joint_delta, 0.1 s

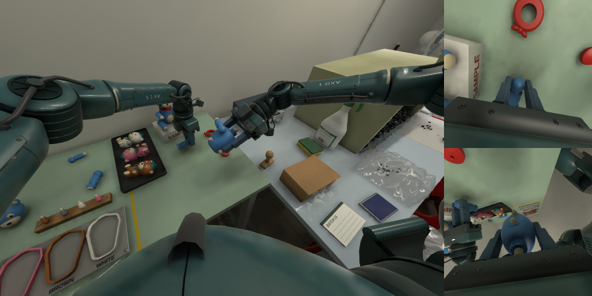R joints 108 46 -121 99 -13 52 88, 429 -68 157, -22 84 -50, -97 -25 -1, 62. L joints 98 3 -120 52 -65 72 -16, 583 43 36, 0 -1 -100, -85 -52 0, 27. Torso joints 321. Base. Camera 110 -14 451, 70 -12 -71, -17 -99 0

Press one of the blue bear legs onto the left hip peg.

R500500500500500500500490 L553553539587501506406473 B500500500
